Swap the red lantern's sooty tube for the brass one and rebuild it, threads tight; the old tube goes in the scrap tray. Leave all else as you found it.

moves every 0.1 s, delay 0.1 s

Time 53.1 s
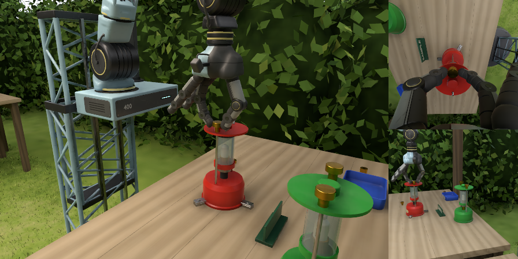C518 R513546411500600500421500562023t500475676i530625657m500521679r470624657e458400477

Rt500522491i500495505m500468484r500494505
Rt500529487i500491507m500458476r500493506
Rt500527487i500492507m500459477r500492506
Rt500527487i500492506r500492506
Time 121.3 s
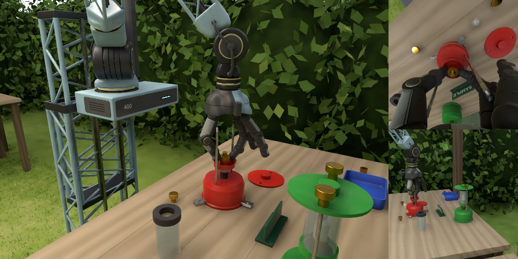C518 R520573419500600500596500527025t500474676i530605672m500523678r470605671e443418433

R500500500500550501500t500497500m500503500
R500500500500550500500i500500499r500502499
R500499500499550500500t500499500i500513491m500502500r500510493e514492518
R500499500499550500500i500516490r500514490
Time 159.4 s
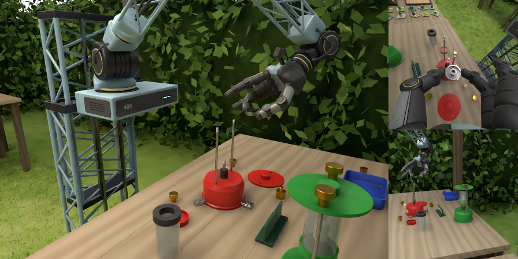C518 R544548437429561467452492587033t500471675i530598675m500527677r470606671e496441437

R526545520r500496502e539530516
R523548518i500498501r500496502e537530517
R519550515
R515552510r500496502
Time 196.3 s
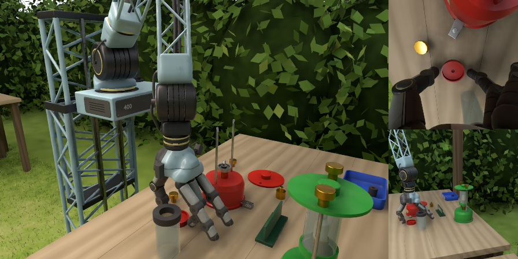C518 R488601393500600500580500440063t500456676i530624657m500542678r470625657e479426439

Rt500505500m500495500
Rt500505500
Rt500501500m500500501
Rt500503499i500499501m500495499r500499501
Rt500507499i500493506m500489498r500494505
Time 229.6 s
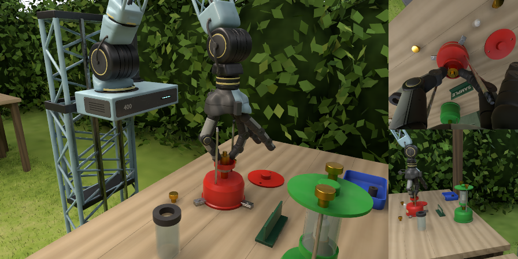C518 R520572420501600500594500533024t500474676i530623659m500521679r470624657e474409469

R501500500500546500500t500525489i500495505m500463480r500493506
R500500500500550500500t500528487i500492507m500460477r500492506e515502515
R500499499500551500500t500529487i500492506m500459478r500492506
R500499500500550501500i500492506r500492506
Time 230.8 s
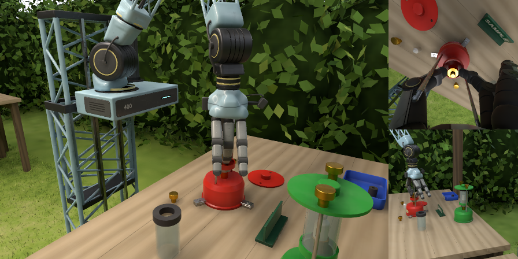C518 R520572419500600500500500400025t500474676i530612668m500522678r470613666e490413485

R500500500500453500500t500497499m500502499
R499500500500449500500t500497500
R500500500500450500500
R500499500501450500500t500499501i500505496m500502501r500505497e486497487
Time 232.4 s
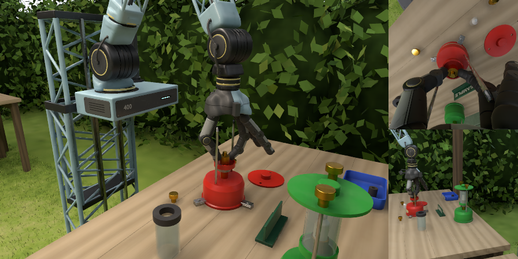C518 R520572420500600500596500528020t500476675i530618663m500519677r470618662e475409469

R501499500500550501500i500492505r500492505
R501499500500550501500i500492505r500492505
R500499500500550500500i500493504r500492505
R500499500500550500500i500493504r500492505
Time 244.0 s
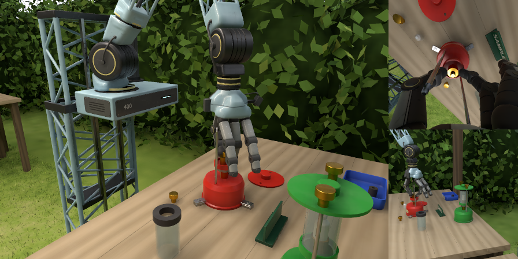C518 R520572419500600499541500409026t500473675i530607670m500523677r470607669e487411482

R500500500501459500500i500505497m500503500r500505497
R499499500500459499500t500502501i500518487m500498501r500518488
R500499500500460499500t500503501m500497501
R500500500500469500500t500503501
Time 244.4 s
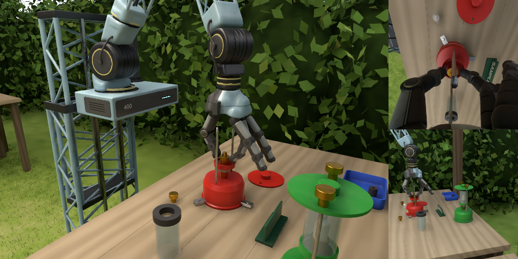C518 R520572420500600500587500450027t500473675i530618663m500523678r470619662e482410476

R500500500500485500500t500504500m500495500
Rt500501500m500498500
Rt500511496i500499501m500483493r500499501
Rt500521491i500495504m500468484r500495504
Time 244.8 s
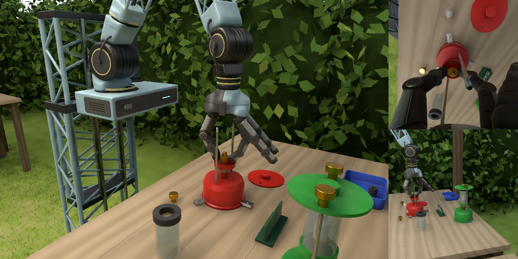C518 R520572420500600499595500470024t500474676i530624657m500521679r470624658e479409474

R500500500500510500500t500529487i500491507m500458476r500492507
R500500500500526500500i500492506r500492506
R500499500500528500500i500492506r500492506
R500499500500515500500i500492505r500492506
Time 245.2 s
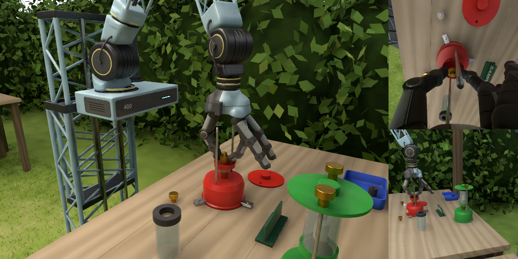C518 R520572419500600500585500448020t500476675i530616664m500519677r470615665e481410475

Ri500492505r500492505
R500499500500501500500i500492505r500493504
Ri500492505
Ri500492505r500494503
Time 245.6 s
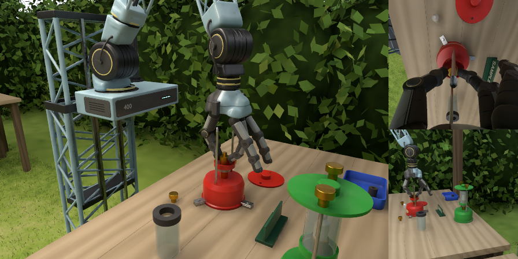C518 R520572419500600500581500442020t500476675i530606671m500519677r470606671e482410476

Ri500492504r500493504
R500499500500510500500e505501506
R500500500500527500500r500495502
R500499500500529500500i500497501
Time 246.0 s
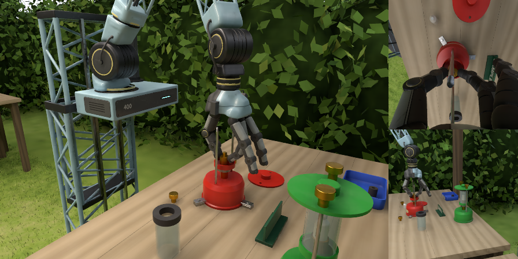C518 R520572419500600500575500434020t500476675i530597675m500519677r470599675e483410477

R500499500500516500500
Rr500498501
hold
hold
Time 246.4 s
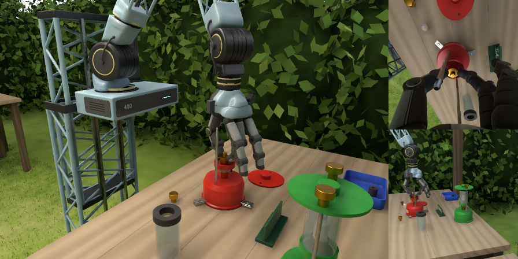C518 R520572420500600500559500420019t500477675i530594676m500519678r470596676e485411479

R499500499499518500500
R499500499499533500500
R499500499500525500500
R497500498
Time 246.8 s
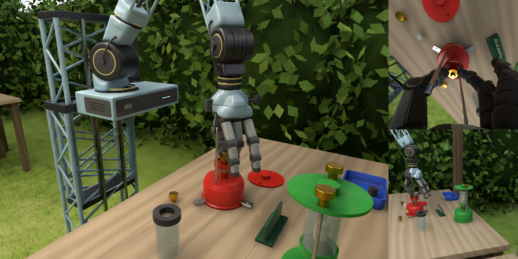C518 R521572420500600500535500406018t500478674i530594676m500519678r470595676e487411482

hold
hold
R496500498499492500500t500513495m500477490
R496500498499485500500t500499500m500499500
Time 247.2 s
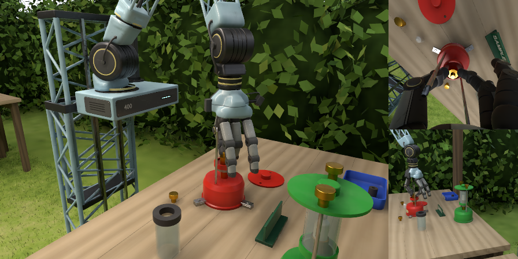C518 R521572420500600501532500405018t500478674i530594676m500519678r470595676e487412482

R496500498499489500500m500501500
hold
Rt500500499
Rm500500499
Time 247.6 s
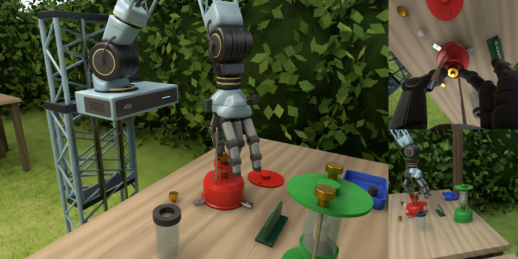C518 R520572419500600500545500411023t500475675i530594676m500522678r470595676e486411481

R500499500t500499500m500502500
R500489500t500499500m500502500
R500477500500499500500t500499500
R500463501500496500500i500510495m500503500r500510495
R500453503500491501500t500499501i500519489r500517491
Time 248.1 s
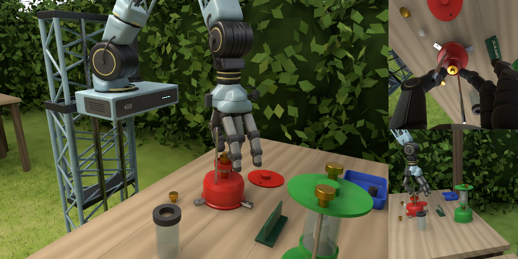C518 R520569419500600500545499411026t500474674i530594676m500523678r470595676e483409483

R501449509500483501500t500499501i500520488r500520488
R503451515500476500500t500499501i500518488r500516489
R504463524501469500500t500499501i500512491r500513490
R505479531501463501500i500508494r500509493
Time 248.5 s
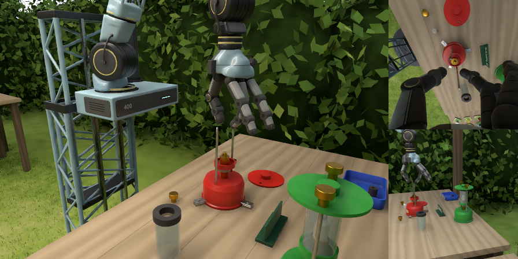C518 R521546423501600499565499424030t500473675i530616664m500526678r470615665e466400491

R507498536500459501500
R508514538500458500500i500502498r500502498
R507528537501460500500e510503504
R506537533501464500500i500501499r500501499
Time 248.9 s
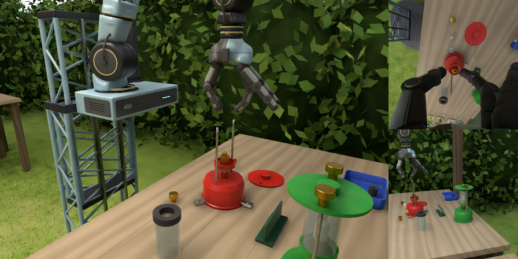C518 R523544438500600499597499474031t500472676i530624658m500526678r470624658e458397494

R505545528501469500500i500503497r500504497
R503549523500472500500
R502552517500476500500i500504496r500502498
R502553512501481499500
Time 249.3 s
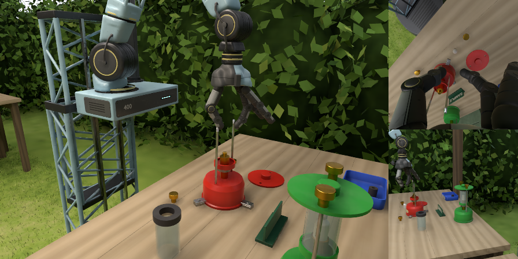C518 R526560450500600500598500519031t500472676i530622660m500526678r470624658e470401493

R501550507501487499500i500503497
R500545503500491499500
R500533501500495499500
R500522500i500503497
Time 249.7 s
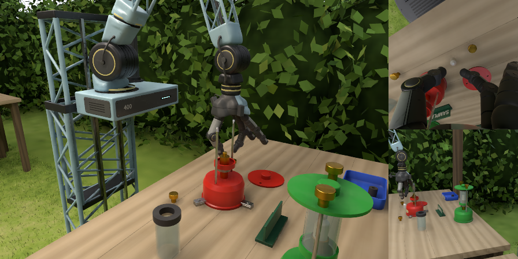C518 R526585455500600500589501546031t500472676i530621661m500526678r470625656e487411484

R499513500
R500507500i500503497
R500503500i500503497
Ri500503497
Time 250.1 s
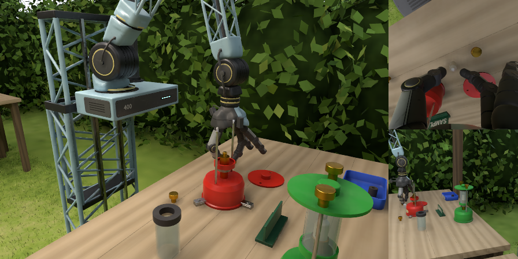C518 R526591455500600500588500547031t500472676i530619662m500526678r470625657e492415480

Ri500503497
Ri500503497
hold
hold
R500507500
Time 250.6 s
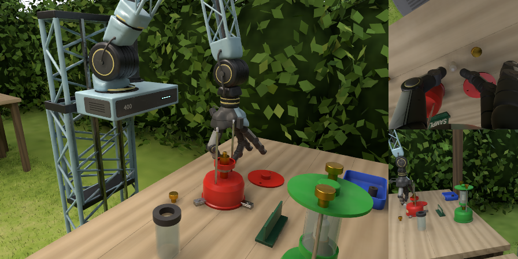C518 R526592455500600500588500547031t500472676i530616665m500526678r470625657e492415480

R500513499i500506495
R500515499
R500514500t500502500i500509492m500499500
R500511500t500505500m500495500
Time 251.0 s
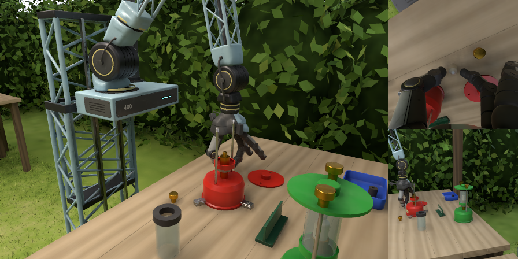C518 R526597454500600500588500547031t500472676i530618663m500526678r470625656e495418477

R500507499t500505500
Rt500505500m500495500
Rt500505500m500495500
Rt500505500m500495500
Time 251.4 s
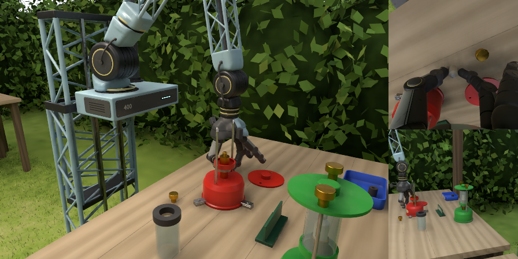C518 R526600454500600500588500547020t500477676i530620661m500521678r470625656e498420475

Rt500501500i500504496m500499500
R500498500t500501499i500502498m500497499r500497503
R500490500i500501499r500494505
R500479500500501500500t500503499i500501499m500495498r500495504
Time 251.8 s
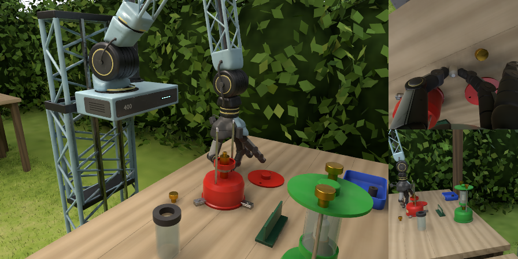C518 R526599454500600500588500547018t500478676i530619662m500520678r470624658e497420475

R500466499500502500500i500501499r500497503e477478522
R500456498500503500500m500496499r500496503
R499450496500505501500
R498449493500506501500
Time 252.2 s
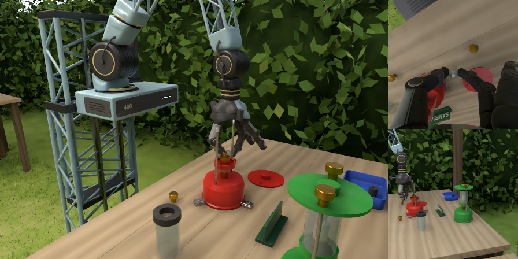C518 R526583454501600500590500543017t500479676i530617664m500519678r470618663e487411483

R499449490500507501500
R498449488500508501500
R497450484500510500500
R496452479500512500500
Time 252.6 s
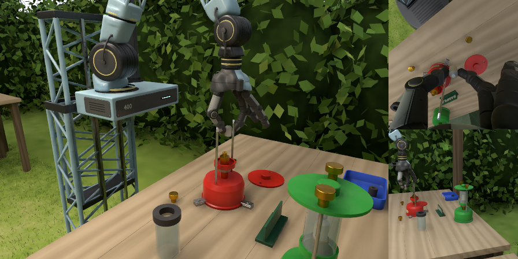C518 R525560449500600500594500533017t500479676i530617664m500520678r470616664e469401491

R495456473500515501500
R495461468500518501500
R494472464500520501500
R493484461500521501500
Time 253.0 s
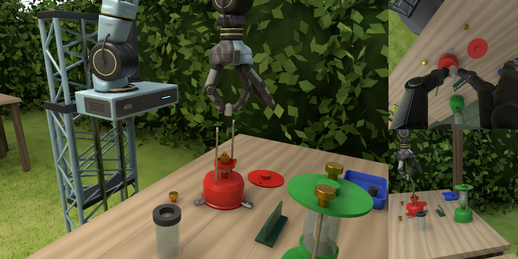C518 R523543439501600500599499513017t500479676i530617664m500520678r470616664e456397494

R493501462500521501500
R494515468500519500500
R496530477500516500500
R497538486499512500500e534513487
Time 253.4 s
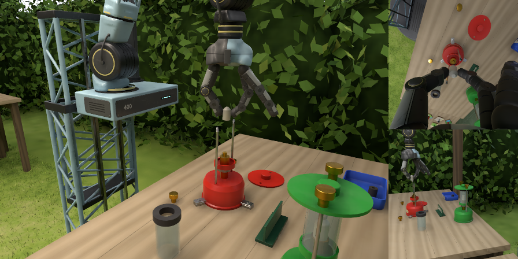C518 R520544422500600501598500479017t500479676i530617664m500520678r470616664e461399489

R499537493499507500500e529512490
R500530499499502500500
R499520500
R499513501
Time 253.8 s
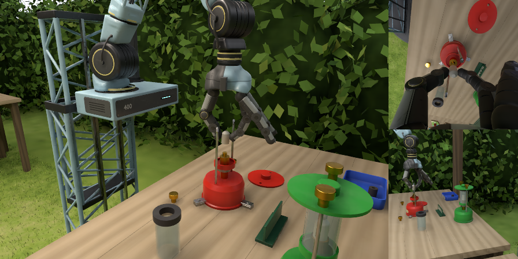C518 R520559419500600500596500470017t500479676i530617664m500520678r470616664e473404483

R499508501
R500504500
hold
R500500500
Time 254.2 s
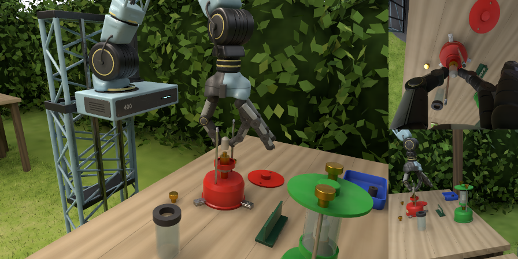C518 R519562420500600500596500471017t500479676i530617664m500520678r470616664e476406482

hold
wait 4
R500502499
R500503499
R501504500
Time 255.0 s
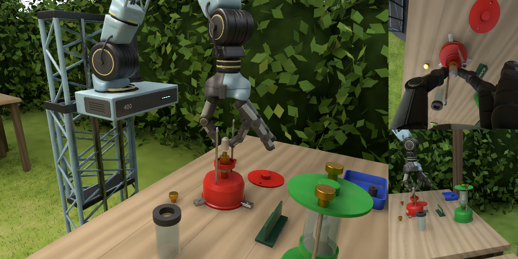C518 R520562419500600500596500471017t500479676i530617664m500520678r470616664e476406482

R500505501
R500506500
R500505500
R500503500
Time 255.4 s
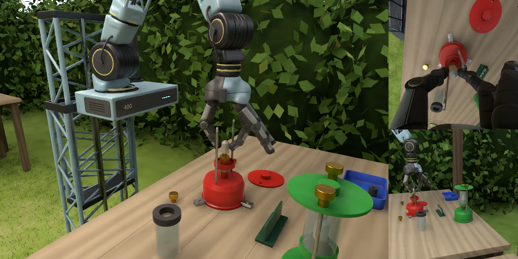C518 R520565419500600500596500471017t500479676i530617664m500520678r470616664e478407481

hold
hold
hold
R500503500
R500506500t500502500i500502498
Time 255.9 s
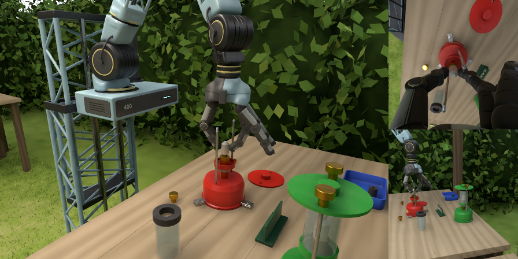C518 R520565419500600500596500471017t500479676i530617664m500520678r470616664e478407480

R500506500t500501500i500501499m500499500
R500503500t500499500i500501499m500501500
R499501500
Rt500499500i500503498m500501500
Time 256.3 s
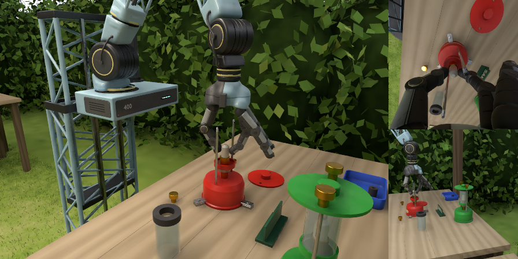C518 R520567419500600500596500471019t500478676i530614666m500520679r470616664e479408479

R500501500t500499500m500501500
Rt500497500m500503500
R500500500t500494500i500504497m500505500r500503498
Ri500505495r500506496
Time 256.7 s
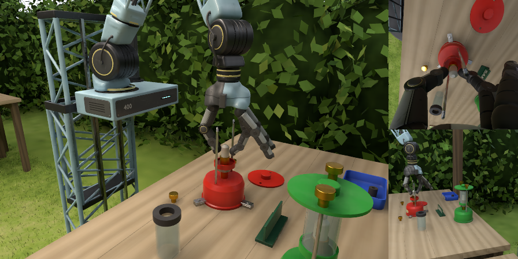C518 R520567419500600500596500471023t500476676i530617664m500522679r470616664e479408479

Ri500506495r500506495
Rr500504496
R500495500r500504496
R500486500i500504497r500503497
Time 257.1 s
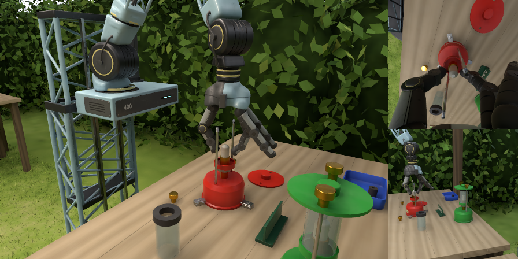C518 R520567419500600500596500471031t500472676i530622660m500526679r470619662e479408479

R499480499t500498499m500502499r500503497
R497480496t500495499m500506499
R492486488t500491500m500509500r500506495
R485491476t500489500m500511500r500507494
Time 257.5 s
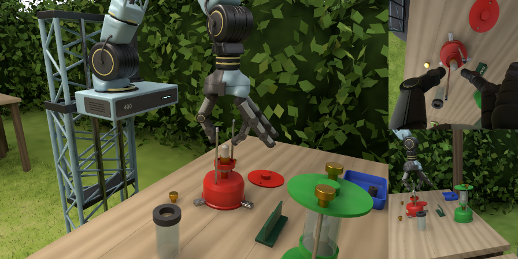C518 R519559418500600500596500471037t500469676i530623658m500529678r470618663e475405482

R478497467t500488500m500511500r500505496
R474502460t500489500m500511500r500503497
R472505457t500492500
R471507457e504509475
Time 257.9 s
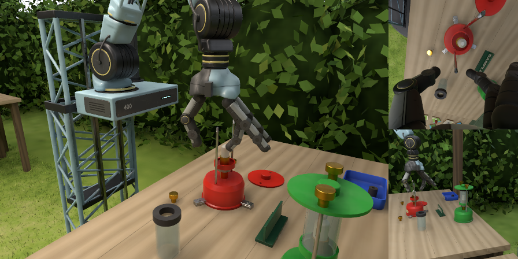C518 R509559403500600500596500471063t500456676i530623658m500543678r470624658e473406476

R471509458
R473511458
R473513458
R472515459
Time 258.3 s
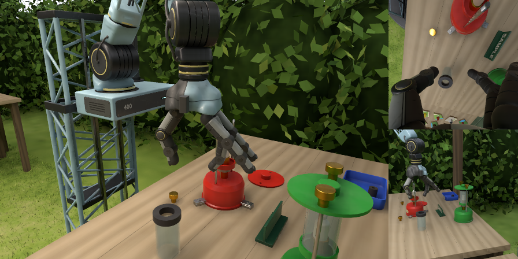C518 R496563384500600500596500471068t500453676i530623658m500545678r470625657e474410463

R475517463
R480517469
R486516478
R492515489
